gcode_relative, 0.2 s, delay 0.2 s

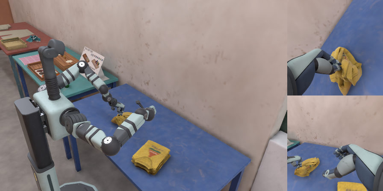R 480 -314 326, 2 79 -62, 100 -2 1, 60, tips 13 3 105, 18 76 106, 3 75 105, -10 76 102. L 512 -1 116, 0 0 -100, -99 12 0, 0, tips 12 -34 105, 18 -41 105, 3 -39 105, -10 -38 102. Base. Camera -313 -1222 1151, 56 65 -51, 76 -64 2

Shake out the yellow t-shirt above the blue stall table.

T1 G91 G1 X0.0 Y0.0 Z0.0 A0.0 B0.0 C0.0 S60.2
T2 G91 G1 X0.4 Y-0.3 Z0.0
